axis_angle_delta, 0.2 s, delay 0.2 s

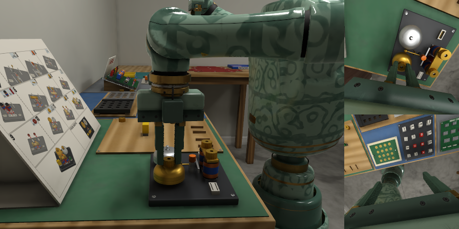R 332 -245 302, 0 0 -100, 0 -100 0, 110. L 465 436 58, 0 0 -100, -100 -8 0, 21. Base. Camera 488 893 266, -6 -96 -27, -100 6 1

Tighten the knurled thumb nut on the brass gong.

right position: 0.0 0.0 0.0
left position: 0.0 0.1 -0.1; rotation: 0.00 0.00 -1.00 51.5; gripper: 1.6
base: 0.0 0.0 0.0
